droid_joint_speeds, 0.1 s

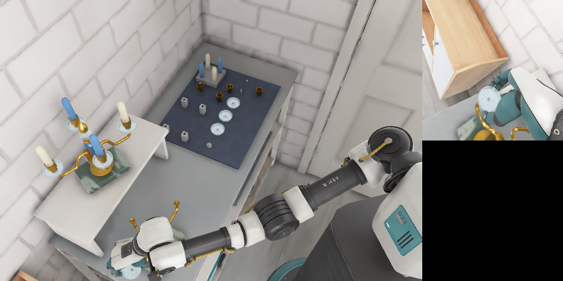R joints 60 -7 37 -11 -61 11, 721 -167 185, -2 -1 -100, 100 -8 -2, 52, tips 15 13 124, 24 80 126, 6 80 125, -10 42 56, -22 41 51. Torso joints 458. Base. Camera 565 196 1272, -14 -56 -82, -97 25 -1

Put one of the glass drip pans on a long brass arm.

[0.00, 0.01, -0.08, 0.02, 0.06, 0.01, 0.61, 0.000, 0.000, 0.000, 0.000, 0.000, 0.000, 0.000, 0.000, 0.000, 0.000, 0.000, 0.000, 0.000, 0.000, 0.000, 0.000, 0.000, 0.000, 0.00]
